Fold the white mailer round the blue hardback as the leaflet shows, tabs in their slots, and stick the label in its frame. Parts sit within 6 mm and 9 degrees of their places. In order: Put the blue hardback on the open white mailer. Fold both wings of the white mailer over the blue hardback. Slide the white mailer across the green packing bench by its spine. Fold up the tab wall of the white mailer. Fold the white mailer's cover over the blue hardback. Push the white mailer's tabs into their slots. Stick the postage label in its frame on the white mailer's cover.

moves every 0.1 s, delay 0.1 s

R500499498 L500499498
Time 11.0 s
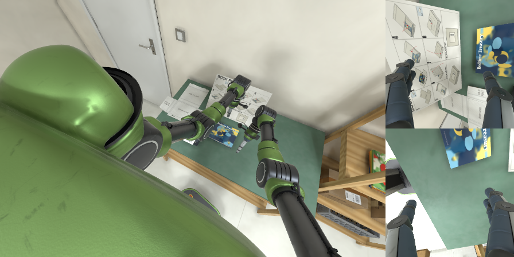C560 R575703344500600500565500576126t500425646i512574647m488574647e564622277 L566691404531588536443548433126t500575645i512426647m488426647e503628329

B500502499
B498507498
B497515496
B495522494
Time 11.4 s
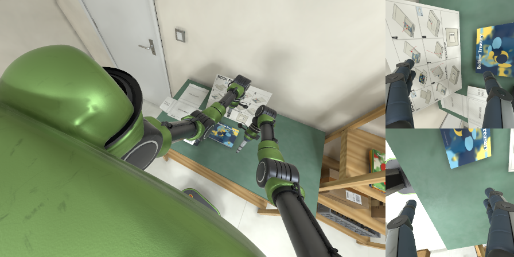C560 R575703344500600500565500576126t500425646i512574647m488574647e564621277 L566691404531588536443548433126t500575645i512426647m488426647e502628329

B494529492
B492536491
B491543489
B490548487
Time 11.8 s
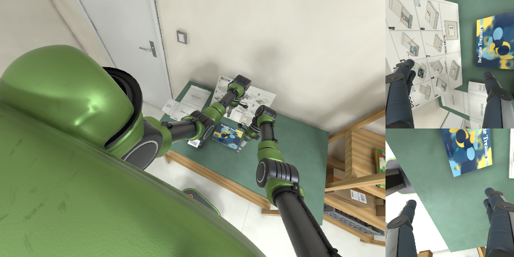C560 R575703344500600500565500576126t500425646i512574647m488574647e565622277 L566691404531588536443548433126t500575645i512426647m488426647e504628328

L498499500 B490552486
B489556485
B488560484
B487563483
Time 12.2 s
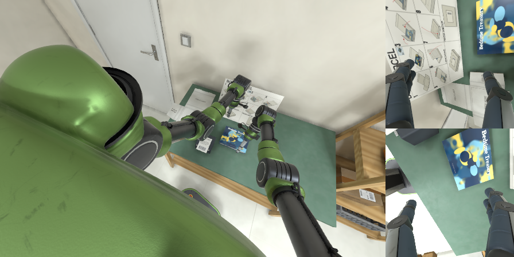C560 R575703344500600500565500576126t500425646i512574647m488574647e567621276 L566691404531588536443548433126t500575645i512426647m488426647e505628328

B487564483
B487565483
B487565483
B487564483
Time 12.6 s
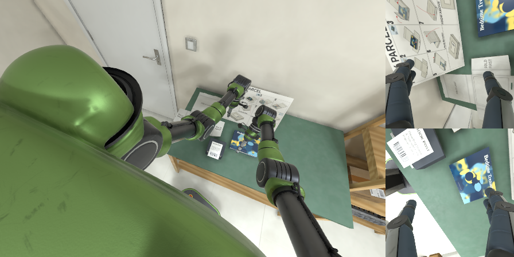C560 R575703344500600500565500576126t500425646i512574647m488574647e568621276 L567691404531588536443548433126t500575645i512426647m488426647e506628328

R500499498 B488562483
B488559484
B489556485
B489551486
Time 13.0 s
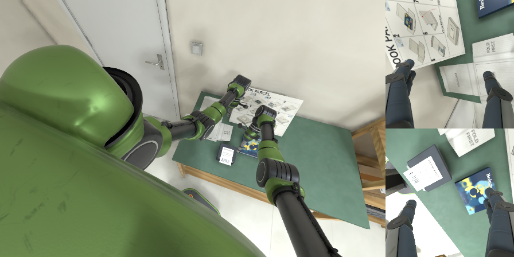C560 R576703344500600500565500576126t500425646i512574647m488574647e567621276 L567691404531588536443548433126t500575645i512426647m488426647e506628327

B490546487
B491541489
B493535491
B494528492
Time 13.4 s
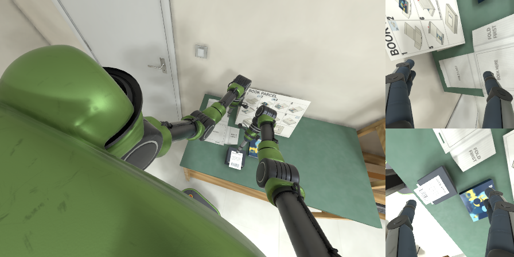C560 R576703343500600500565500576126t500425646i512574647m488574647e567622276 L567691404531588536443548433126t500575645i512426647m488426647e505628328

B496521494
B497514496
hold
hold
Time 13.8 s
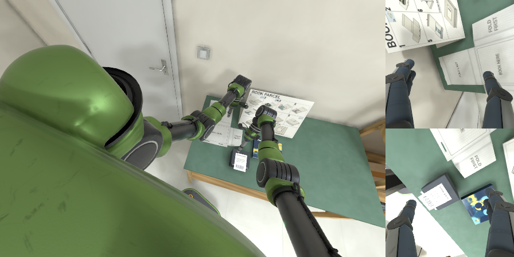C560 R576703343500600500565500576126t500425646i512574647m488574647e566622276 L567691403531588536443548433126t500575645i512426647m488426647e504628328

hold
hold
hold
hold
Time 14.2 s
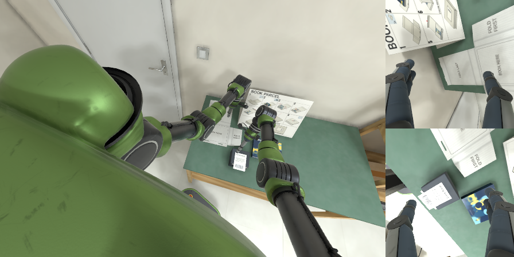C560 R575703344500600500565500576126t500425646i512574647m488574647e564622277 L566691404531588536443548433126t500575645i512426647m488426647e502628330

hold
hold
hold
hold
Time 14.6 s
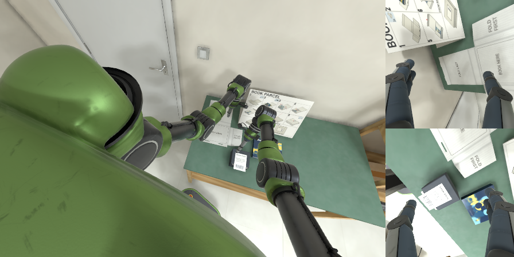C560 R575703344500600500565500576126t500425646i512574647m488574647e565622277 L567691404531588536443548433126t500575645i512426647m488426647e503628329

R521499502508491501500t500502500i500498500m500498500 L515494485501510500500t500497500i500503500m500503500
R541499507516482502500t500511500i500489500m500489500 L526490475502519501500t500489500i500511500m500511500
R556498509521474503500t500512500i500488500m500488500 L528490473503520501500t500488500i500512500m500512500
R558495507522471503500t500511499i500489499m500489499 L521492478502515501500t500489500i500511500m500511500
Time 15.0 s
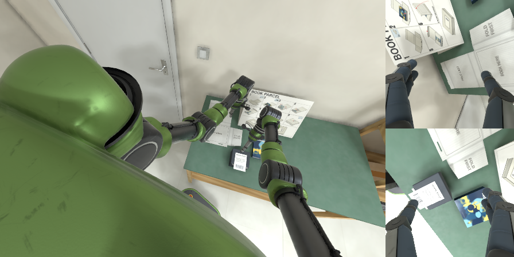C560 R584703346498599511555492583118t500432646i512567647m488567647e567622275 L572689399535588533435548442118t500568646i512433647m488433647e505629327

R555492505521470502500t500510499i500490499m500490499 L518493480502513500500t500489500i500511500m500511500
R550489504520470500500t500511500i500489500m500489500 L520492478502515500500t500489500i500511500m500511500
R546487502519469499500t500512500i500488500m500488500 L523491475502517500500t500489500i500511500m500511500
R544485501519469498500t500512500i500488500m500488500 L525490473502518501500t500489500i500511500m500511500
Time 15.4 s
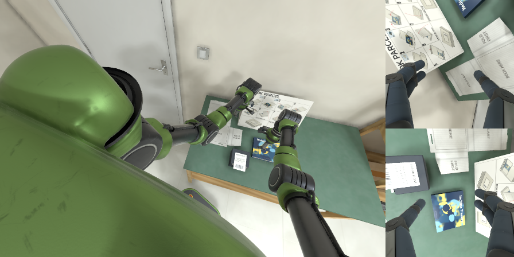C560 R602700349487594532524471593091t500445645i512553647m488553647e575623272 L579687392540587529425549455091t500555646i512447647m488447647e506629324

R542483498517468498500t500507500i500494500m500494500 L526490472503518501500t500498500i500502500m500502500
R541482496516468497500t500502500 L527489471503518501500t500488500i500509500m500509500
R540481494515467495500t500506500i500496500m500496500 L526489470503518501500t500500499i500501500m500501500
R539480492515467494500t500516498i500488499m500488499 L525489470503518501500t500488499i500510500m500510500
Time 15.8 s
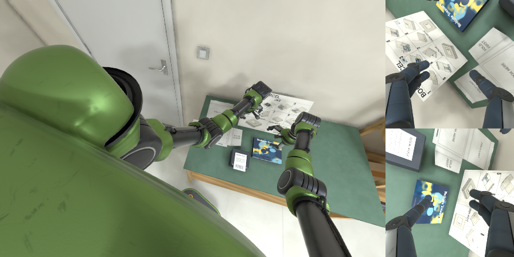C560 R616695349475586544488452587075t500454645i512545647m488545647e582623268 L588684383545587522417549474072t500544646i512455647m488455647e510629321

R538478491514467493500t500505500i500496500m500496500 L524489469503518501500t500501500i500501500m500501500
R537478490512467491500t500497500i500502500m500502500 L524489469502517500500
R537478489511467490500t500492501 L523489469502517500500
R538477489511467488500 L523489469503517501500
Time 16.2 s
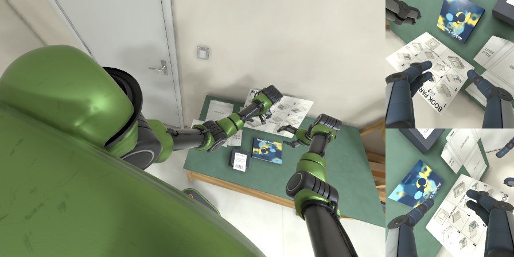C560 R630688347464582545452442566065t500459645i512541646m488541646e588622265 L597680372548587515413549494068t500543646i512458647m488458647e513629317

R539477488510467487500i500501500m500501500 L523489468503517501500
R539477487509468486500 L522489468503516501500
R536479488507472486500 L519490471503514500500
R532481490506476487500 L516492475502512500500
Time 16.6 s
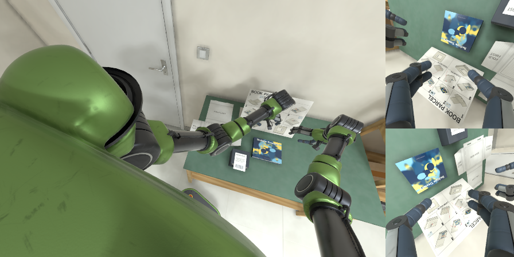C560 R643680343459582539424446535069t500456646i512543646m488543646e593620263 L605677362549587508413548513070t500544646i512458647m488458647e517628313

R523485493504482490500 L511494481502509500500
R516489494503488493500 L507495487501507500500
R508494497502493495500 L503497492
R503496498501496497500 L501497496500502500500
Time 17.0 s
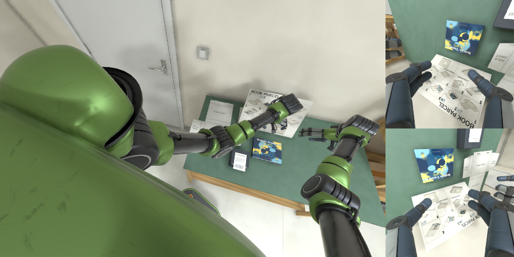C560 R652676341461585535413454515070t500456646i512543646m488543646e597618262 L610675355549587505415547523070t500544646i512458647m488458647e519627310

R500498499 L499498498500501500500
hold
hold
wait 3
R497498499 L497499499
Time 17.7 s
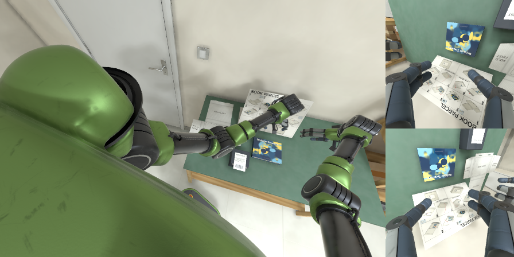C560 R653675340462586535412455513070t500456646i512543646m488543646e597618261 L610675355549587504415547524070t500544646i512458647m488458647e520627310

R496497499
hold
R497498499
L498499500
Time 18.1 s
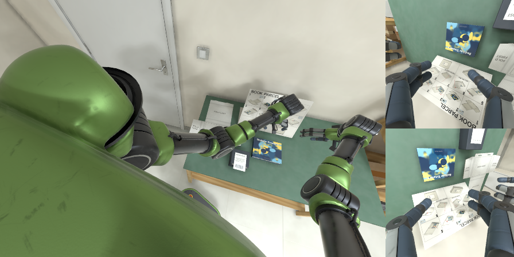C560 R652675340462586535412455513070t500456646i512543646m488543646e597618261 L610675354549587504415547524070t500544646i512458647m488458647e519627309

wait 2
R498501499 L498500500
R498505499e502502502 L498504499e502504501
R498510499e502509502 L498510499e502510501
R498517499e502516502 L498517499e502517501
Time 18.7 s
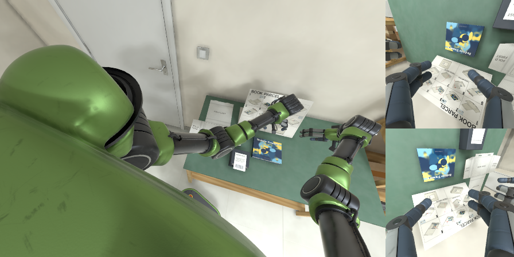C560 R652675340462586535412455513070t500456646i512543646m488543646e597618261 L610675355549587504415547524070t500544646i512458647m488458647e519627310

R499522500e502519502 L499523500e502521502
R499528500e502522502 L499528500e502523502
R499531500e502523502 L499532500e502525501
R498529499e502524502 L498530500e501525501
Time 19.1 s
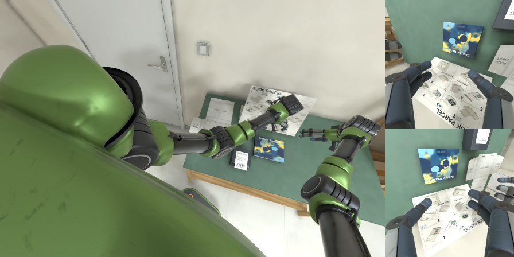C560 R653676340462586535412455513070t500456646i512543646m488543646e597617261 L610675355549587504415547524070t500544646i512458647m488458647e519626310

R498526499e502523502 L498527499e501525501
R498525499e502523502 L498525499e502524501
R498525499e502523502 L498525499e502524502
R498526499e502523502 L499526500e502524502
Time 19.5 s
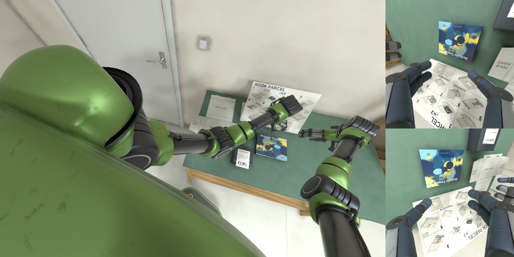C560 R652676340462586535412455513070t500456646i512543646m488543646e597617261 L610676355549587504415547524070t500544646i512458647m488458647e519626309

R498526500e502523502 L499526500e502524502
R499525500e502523502 L499525500e502524502
R499524500e502523502 L498525500e502525501
R499525499e502524502 L498525499e502525501
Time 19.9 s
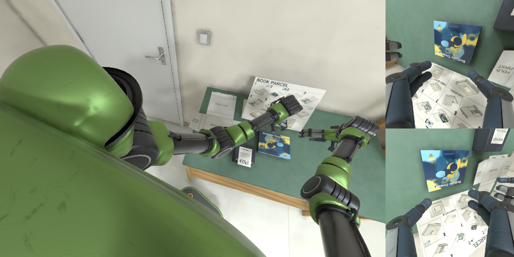C560 R652677340462586535412455513070t500456646i512543646m488543646e597617261 L610676355549587504415547524070t500544646i512458647m488458647e519626310

R498525499e502524502 L498526499e502525501
R498526499e502524502 L498527499e502525501
R498525499e502524502 L499526500e502524501
R498525499e502523502 L499525500e502524502
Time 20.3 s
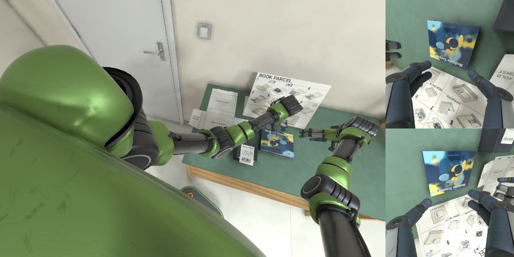C560 R653676340462586535412455513070t500456646i512543646m488543646e597617261 L610676355549587504415547524070t500544646i512458647m488458647e519626310

R498524499e502523502 L499524500e502524502
R499525499e502523502 L498525500e502524501
R499525500e502523502 L498525499e501525501
R499523500e502523502 L498524499e502525501
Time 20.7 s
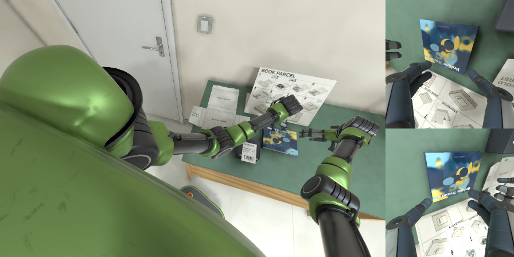C560 R652676340462586535412455513070t500456646i512543646m488543646e597617261 L610676355549587504415547524070t500544646i512458647m488458647e519626310

R498519500e502523502 L499519499e502524501
R498512499e501517501 L499513500e502516502
R498506499
hold
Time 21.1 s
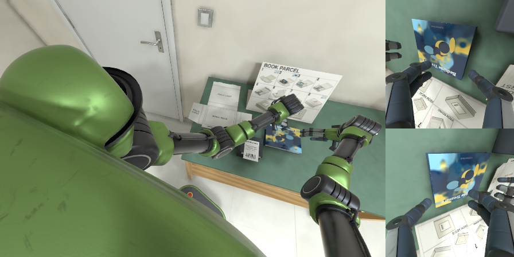C560 R652675340462586535412455513070t500456646i512543646m488543646e597618261 L610674355549587504415547524070t500544646i512458647m488458647e519627310

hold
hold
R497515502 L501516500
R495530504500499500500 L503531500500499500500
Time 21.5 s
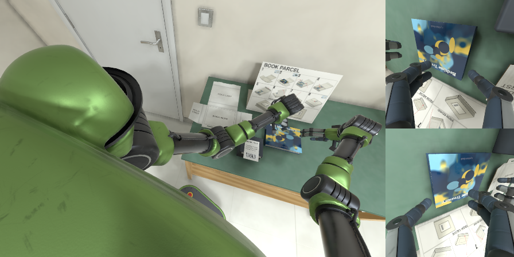C560 R653675340462586535412455513070t500456646i512543646m488543646e597618262 L610675355549587504415547524070t500544646i512458647m488458647e520627310

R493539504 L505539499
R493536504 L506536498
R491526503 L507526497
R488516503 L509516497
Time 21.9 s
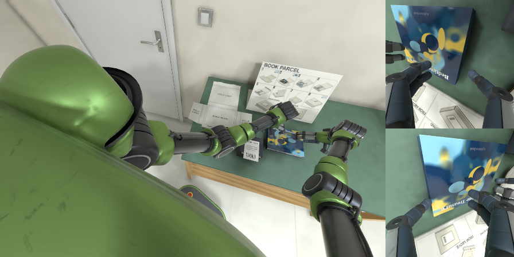C560 R651687342461586534412455512070t500455646i512543646m488543646e597616263 L612687354549587504415547524070t500544646i512458647m488458647e521626310

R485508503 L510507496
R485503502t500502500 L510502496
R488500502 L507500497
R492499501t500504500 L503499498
